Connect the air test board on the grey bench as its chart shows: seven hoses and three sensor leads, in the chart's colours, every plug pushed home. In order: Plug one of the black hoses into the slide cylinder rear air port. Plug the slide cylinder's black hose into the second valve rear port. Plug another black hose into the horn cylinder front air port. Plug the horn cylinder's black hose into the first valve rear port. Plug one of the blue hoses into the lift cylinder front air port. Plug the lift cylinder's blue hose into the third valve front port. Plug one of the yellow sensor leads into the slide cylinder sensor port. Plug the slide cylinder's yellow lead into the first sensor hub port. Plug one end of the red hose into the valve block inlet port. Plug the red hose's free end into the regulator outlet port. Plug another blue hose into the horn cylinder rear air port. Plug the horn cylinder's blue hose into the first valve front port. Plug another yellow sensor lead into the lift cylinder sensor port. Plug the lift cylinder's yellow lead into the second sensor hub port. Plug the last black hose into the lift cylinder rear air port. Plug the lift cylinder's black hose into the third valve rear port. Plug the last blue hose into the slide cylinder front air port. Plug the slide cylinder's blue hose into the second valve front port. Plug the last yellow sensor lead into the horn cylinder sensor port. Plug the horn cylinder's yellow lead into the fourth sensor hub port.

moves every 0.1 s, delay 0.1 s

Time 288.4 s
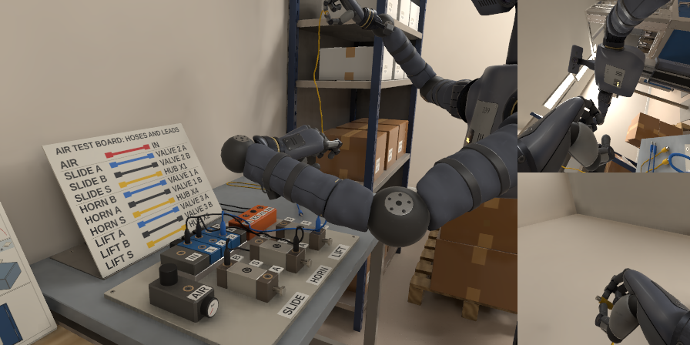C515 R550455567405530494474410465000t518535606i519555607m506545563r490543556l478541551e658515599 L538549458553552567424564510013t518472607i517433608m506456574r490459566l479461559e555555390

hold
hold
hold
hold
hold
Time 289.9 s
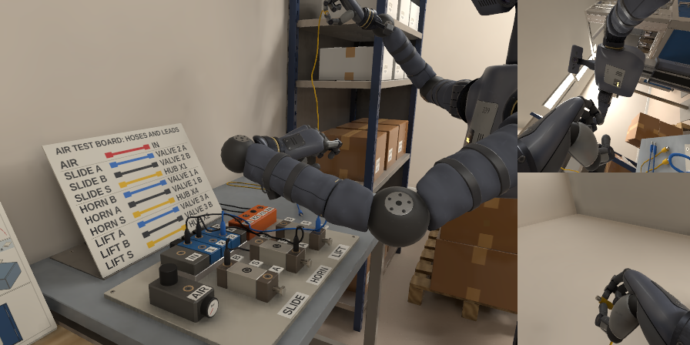C515 R550455567405530494474410465000t518535606i519555607m506545563r490543556l478541551e658515599 L538549458553552567424564510013t518472607i517433608m506456574r490459566l479461559e555555390

hold
hold
hold
hold
hold
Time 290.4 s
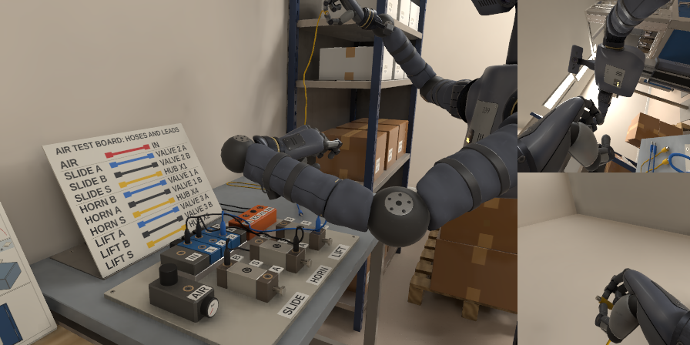C515 R550455567405530494474410465000t518535606i519555607m506545563r490543556l478541551e658515599 L538549458553552567424564510013t518472607i517433608m506456574r490459566l479461559e555555390

hold
hold
hold
hold
hold
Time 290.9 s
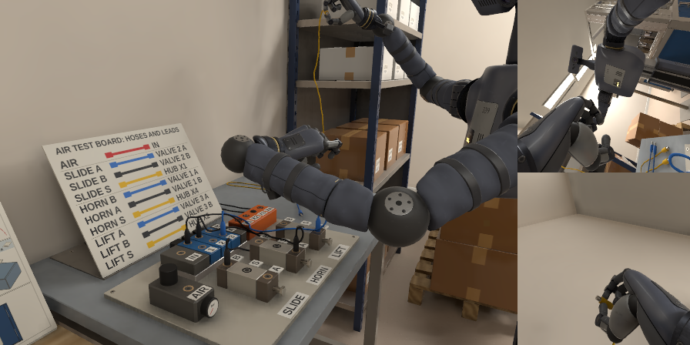C515 R550455567405530494474410465000t518535606i519555607m506545563r490543556l478541551e658515599 L538549458553552567424564510013t518472607i517433608m506456574r490459566l479461559e555555390

hold
hold
hold
hold
hold
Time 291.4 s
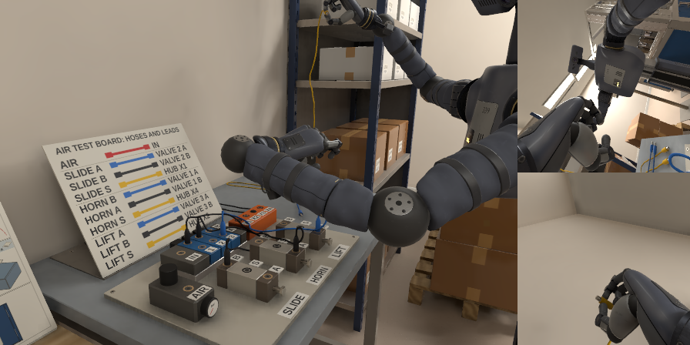C515 R550455567405530494474410465000t518535606i519555607m506545563r490543556l478541551e658515599 L538549458553552567424564510013t518472607i517433608m506456574r490459566l479461559e555555390

hold
hold
hold
hold
hold
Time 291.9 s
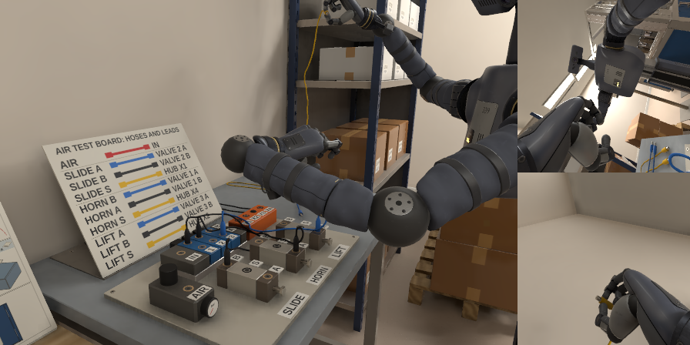C515 R550455567405530494474410465000t518535606i519555607m506545563r490543556l478541551e658515599 L538549458553552567424564510013t518472607i517433608m506456574r490459566l479461559e555555390

hold
hold
hold
hold
hold
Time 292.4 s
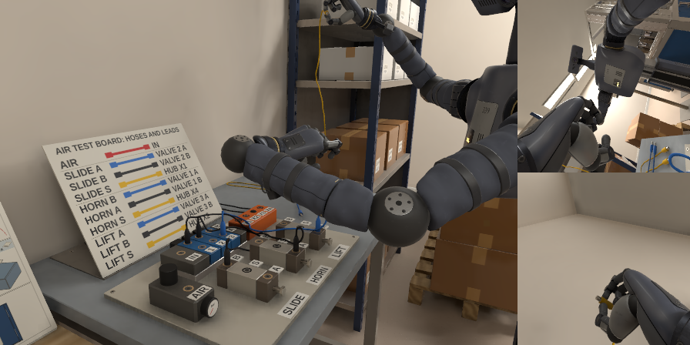C515 R550455567405530494474410465000t518535606i519555607m506545563r490543556l478541551e658515599 L538549458553552567424564510013t518472607i517433608m506456574r490459566l479461559e555555390

hold
hold
hold
hold
hold
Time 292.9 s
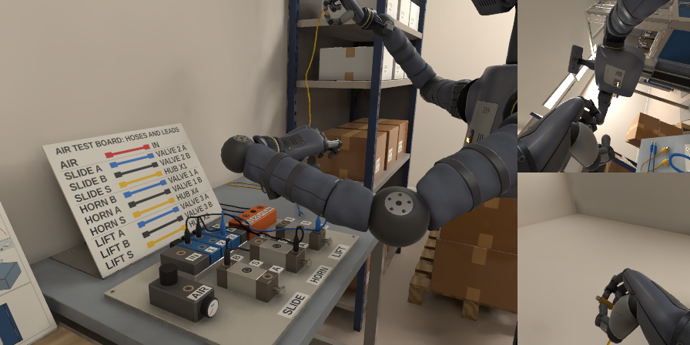C515 R550455567405530494474410465000t518535606i519555607m506545563r490543556l478541551e658515599 L538549458553552567424564510013t518472607i517433608m506456574r490459566l479461559e555555390

hold
hold
hold
hold
hold
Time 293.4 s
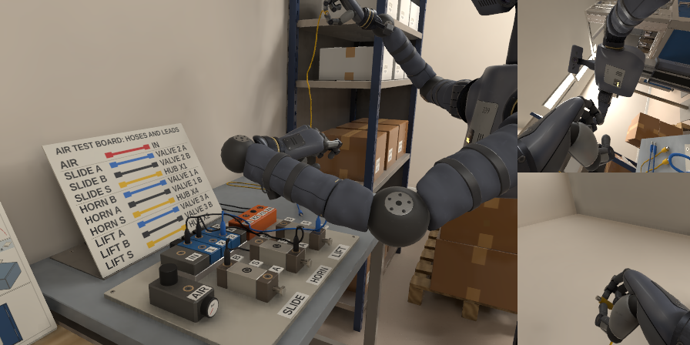C515 R550455567405530494474410465000t518535606i519555607m506545563r490543556l478541551e658515599 L538549458553552567424564510013t518472607i517433608m506456574r490459566l479461559e555555390

hold
hold
hold
hold
hold
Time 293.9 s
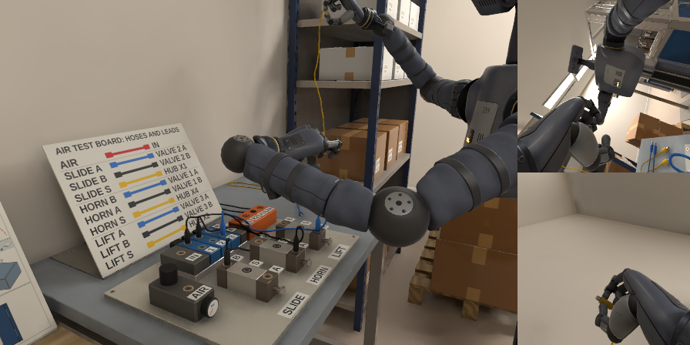C515 R550455567405530494474410465000t518535606i519555607m506545563r490543556l478541551e658515599 L538549458553552567424564510013t518472607i517433608m506456574r490459566l479461559e555555390

hold
hold
hold
hold
hold
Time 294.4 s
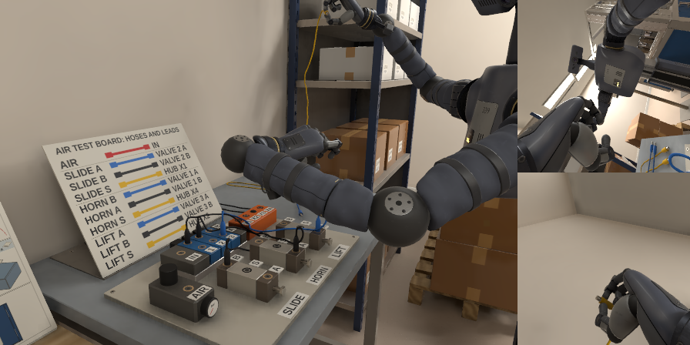C515 R550455567405530494474410465000t518535606i519555607m506545563r490543556l478541551e658515599 L538549458553552567424564510013t518472607i517433608m506456574r490459566l479461559e555555390

hold
hold
hold
hold
hold
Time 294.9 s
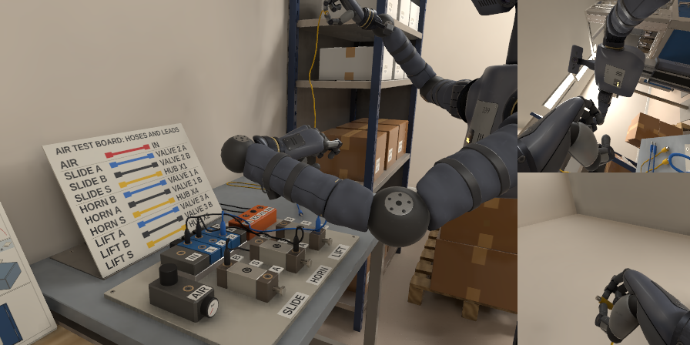C515 R550455567405530494474410465000t518535606i519555607m506545563r490543556l478541551e658515599 L538549458553552567424564510013t518472607i517433608m506456574r490459566l479461559e555555390

hold
hold
hold
hold
hold
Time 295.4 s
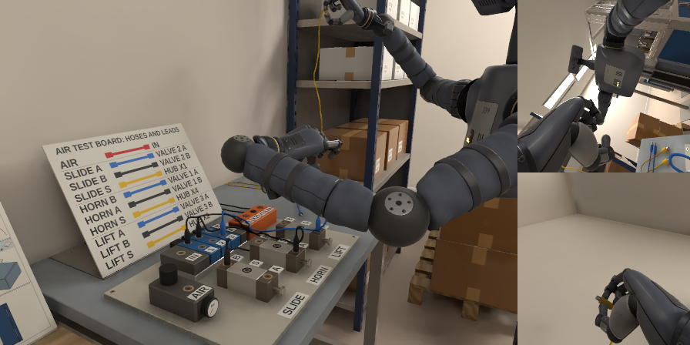C515 R550455567405530494474410465000t518535606i519555607m506545563r490543556l478541551e658515599 L538549458553552567424564510013t518472607i517433608m506456574r490459566l479461559e555555390

hold
hold
hold
hold
hold
